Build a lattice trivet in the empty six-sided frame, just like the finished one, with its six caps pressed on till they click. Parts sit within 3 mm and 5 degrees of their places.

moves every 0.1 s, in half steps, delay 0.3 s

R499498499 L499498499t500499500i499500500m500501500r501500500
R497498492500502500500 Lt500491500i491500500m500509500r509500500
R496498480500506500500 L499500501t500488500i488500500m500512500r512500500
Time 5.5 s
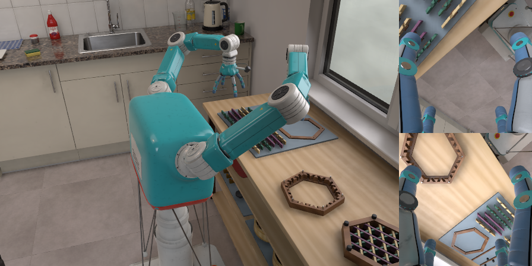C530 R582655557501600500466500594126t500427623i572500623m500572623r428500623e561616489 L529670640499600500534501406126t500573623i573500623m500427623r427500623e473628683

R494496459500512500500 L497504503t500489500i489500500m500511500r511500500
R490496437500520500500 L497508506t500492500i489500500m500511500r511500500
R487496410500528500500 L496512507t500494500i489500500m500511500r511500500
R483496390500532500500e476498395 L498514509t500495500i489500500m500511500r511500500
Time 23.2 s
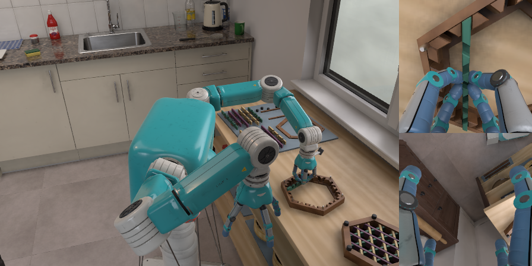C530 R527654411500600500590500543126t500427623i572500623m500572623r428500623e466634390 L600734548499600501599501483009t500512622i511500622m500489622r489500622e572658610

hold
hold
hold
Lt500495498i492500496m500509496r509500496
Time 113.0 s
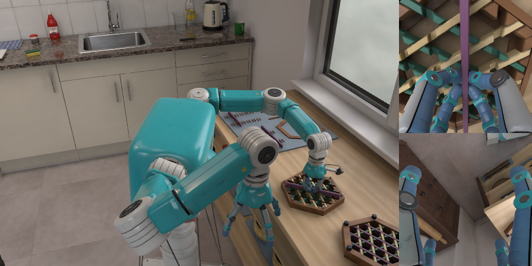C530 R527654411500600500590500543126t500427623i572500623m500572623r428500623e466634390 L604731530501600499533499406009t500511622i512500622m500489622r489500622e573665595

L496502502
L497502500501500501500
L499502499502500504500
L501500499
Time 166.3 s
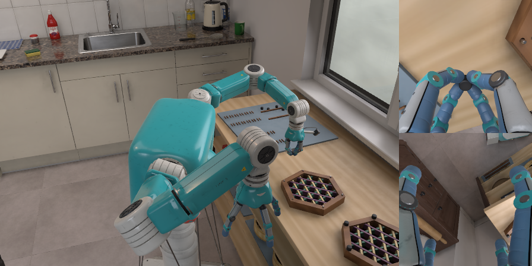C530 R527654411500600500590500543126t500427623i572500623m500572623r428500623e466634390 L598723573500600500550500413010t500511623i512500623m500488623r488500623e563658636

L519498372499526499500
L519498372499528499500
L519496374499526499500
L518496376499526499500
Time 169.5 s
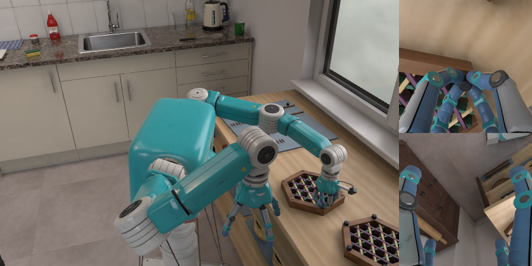C530 R527654411500600500590500543126t500427623i572500623m500572623r428500623e466635390 L608729507500600500504500400010t500511622i511500623m500488623r488500623e565668565

hold
hold
hold
L500500500
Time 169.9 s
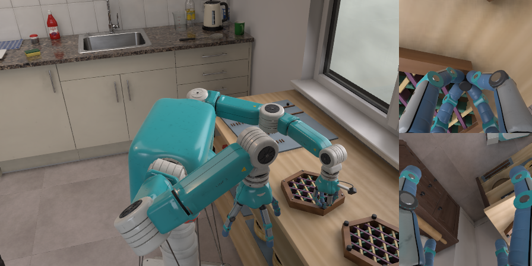C530 R527654410500600500590500543126t500427623i572500623m500572623r428500623e466635390 L608729507500600500504500400010t500511623i511500623m500488623r488500623e566668565

L500502500
L497504500
L497506500
hold
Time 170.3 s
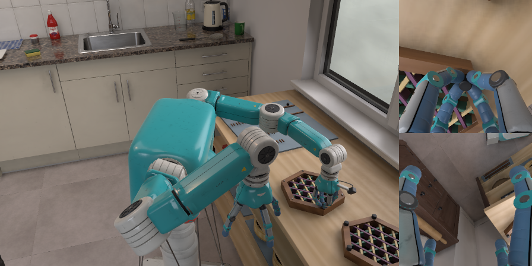C530 R527654411500600500590500543126t500427623i572500623m500572623r428500623e466634390 L608729507500600500504500400010t500511622i511500623m500488623r488500623e566668565

L499506501
Li488499494r512499494
hold
hold
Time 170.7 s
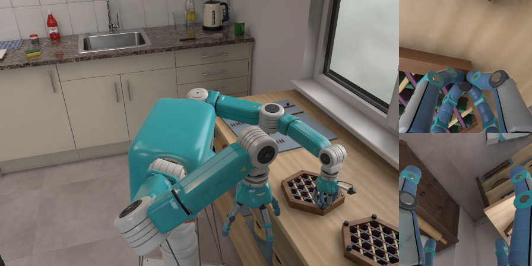C530 R527654411500600500590500543126t500427623i572500623m500572623r428500623e466634390 L608729507500600500504500400010t500511622i511500622m500488623r488500623e566668565

L499500499
L500492500
L500476500
L500462500
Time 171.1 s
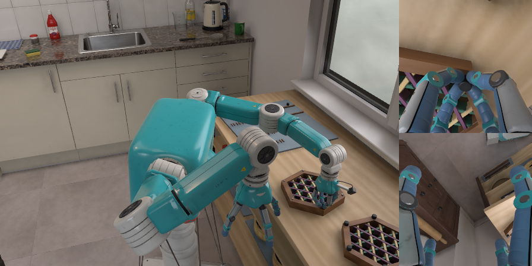C530 R527654411500600500590500543126t500427623i572500623m500572623r428500623e466635390 L608729507500600500504500400010t500511622i511500623m500488623r488500623e566668565

L497470500
Li488499493r512499493
L500496500i488499493r512499493
Li488499494r512499494
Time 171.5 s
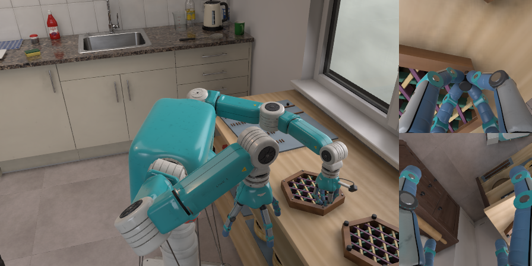C530 R527654410500600500590500543126t500427623i572500623m500572623r428500623e466634390 L608724507500600500504500400010t500511622i511500623m500488623r488500623e566665565

Li488499494r512499494
L497498500
L499508499i488499494r512499494
L500518500i488499494r512499494
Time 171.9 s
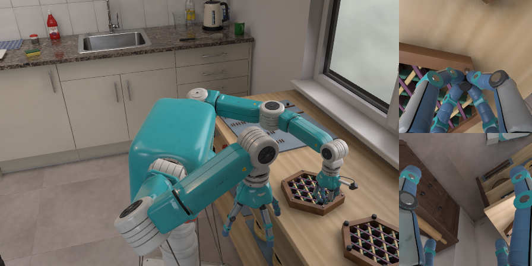C530 R527654410500600500590500543126t500427623i572500623m500572623r428500623e466634390 L608724507500600500504500400010t500511622i512500623m500488623r488500623e566665565

L499518499501500499500i488499494r512499494
L500512500i488499494r512499494
L499508501i488499494r512499494
L499506501i488499494r512499494
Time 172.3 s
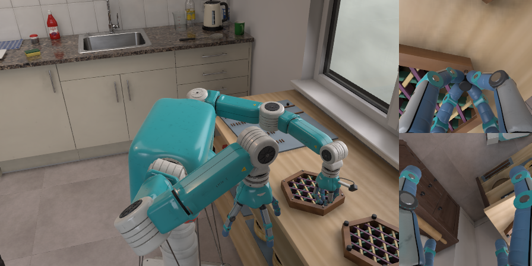C530 R527654410500600500590500543126t500427623i572500623m500572623r428500623e466634390 L608726506500600500504500400010t500511622i512500623m500488623r488500623e565667564

L499504499i488499494r512499494
L499502499i488499494r512499494
L497502500i488499494r512499494
L497504500i488499494r512499494
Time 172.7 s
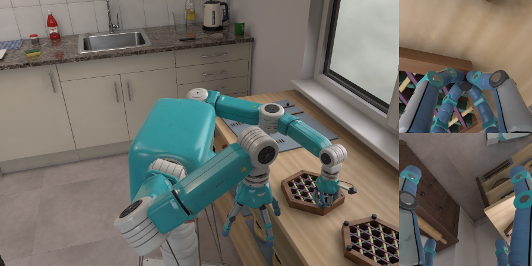C530 R527654411500600500590500543126t500427623i572500623m500572623r428500623e466634390 L609729506500600501504501400010t500511622i512500623m500488623r488500623e565668564

Li488498494r512498494
Li488498494m499513493r512498494
Li488498494r512498494
Li488498494r512498494
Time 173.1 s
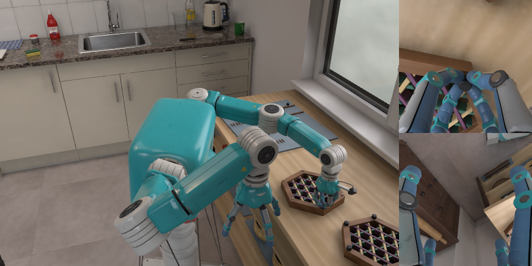C530 R527654411500600500590500543126t500427623i572500623m500572623r428500623e466634390 L608729506501600500504500400010t500511622i512500623m500488623r488500622e565668564

Li488498494r512498494
L497498500i488498494r512498494
L497492500i488498494r512498494
Li488498494r512498494
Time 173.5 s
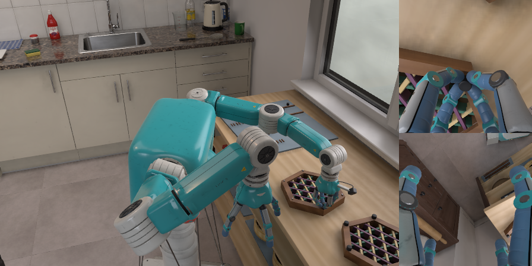C530 R527654411500600500590500543126t500427623i572500623m500572623r428500623e466635390 L608729506500600500504500400010t500511622i512500623m500488622r488500622e565668564

Li488498494r512498494
Li488498494r512498494
L500500500i488498494r512498494
L500502500i488498494r512498494
